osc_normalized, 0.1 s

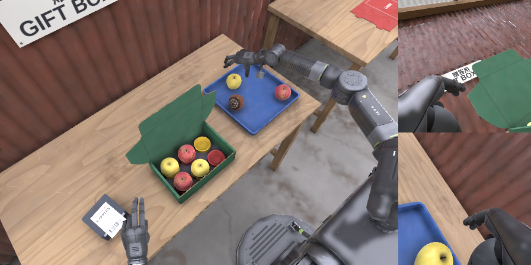R 768 -268 926, 31 -2 -95, 85 45 27, 96, tips 15 -10 124, 24 102 125, 6 103 125, -10 40 66, -21 39 60. L 480 439 970, 78 -51 -37, -31 21 -93, 96, tips 15 12 123, 24 -105 124, 6 -106 125, -10 -40 67, -21 -39 60. Camera 177 418 1855, 41 -31 -86, -64 -77 -2

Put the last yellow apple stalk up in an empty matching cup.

[0.004, -0.003, -0.063, 0.000, 0.000, 0.000, -0.89, 0.000, 0.045, 0.003, 0.000, -0.026, 0.001, 0.000, -0.032, 0.000, 0.000, 0.000, 0.000, 0.000, 0.000, 0.000, 0.000, 0.000, 0.000, 0.000, 0.000, 0.000, -1.00, 0.000, 0.000, 0.000, 0.000, 0.000, 0.000, 0.000, 0.000, 0.000, 0.000, 0.000, 0.000, 0.000, 0.000, 0.000]
